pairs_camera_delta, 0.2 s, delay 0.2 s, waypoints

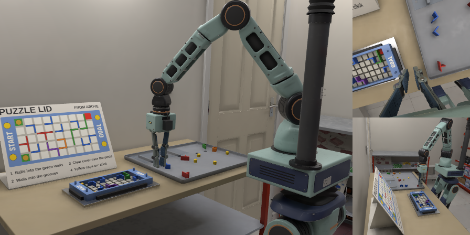R -62 164 1264, -4 98 18, 77 -8 63, 18. Base. Camera 459, 3 -99 -17

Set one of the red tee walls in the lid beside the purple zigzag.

position x=+76 y=+5 z=+55 rotation rx=+0.4 ry=-2.3 rz=-0.5 | base forward=+0 left=+0 turn_left=+0.0
